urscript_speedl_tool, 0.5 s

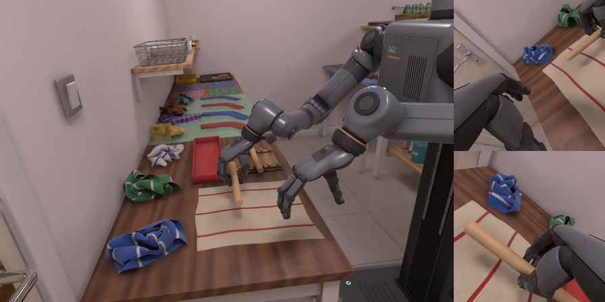R -11 447 780, 1 100 0, -100 1 -8, 17, tips 17 30 123, 25 63 124, 6 63 124, -14 63 121. L 150 364 522, 1 100 -1, 100 -1 4, 96, tips 17 13 122, 29 -106 123, 6 -107 125, -18 -107 121. Base. Camera 1325, -3 41 91, 100 8 0

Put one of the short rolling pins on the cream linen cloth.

speedl(in_tool([0.082, 0.056, 0.034, 0.00, 0.00, 0.00]), a=5) # right
rq_move(250) # right
set_thumb([0.000, 0.000, 0.000]) # right
set_index([0.000, 0.000, 0.000]) # right
set_middle([0.000, 0.000, 0.000]) # right
set_ring([0.000, 0.000, 0.000]) # right
speedl(in_tool([0.000, 0.000, 0.000, 0.00, 0.00, 0.00]), a=5) # left
rq_move(0) # left
set_thumb([0.000, 0.000, 0.000]) # left
set_index([0.000, 0.000, 0.000]) # left
set_middle([0.000, 0.000, 0.000]) # left
set_ring([0.000, 0.000, 0.000]) # left
set_base([0.000, 0.000, 0.000])
